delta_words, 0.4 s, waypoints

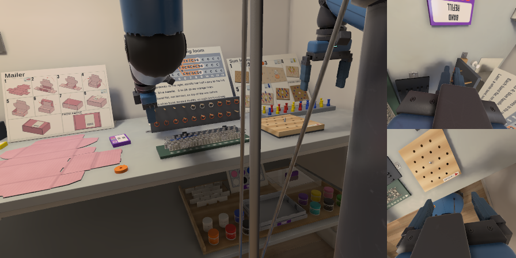R 374 87 649, 1 99 14, 100 0 -2, 94. L -170 176 778, -6 90 42, -27 -42 87, 12. Base. Camera 250, -2 28 96, 100 8 0

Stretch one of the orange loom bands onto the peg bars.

R right 0 L left 7 down 14 away 25 tipaway 0 B500500500
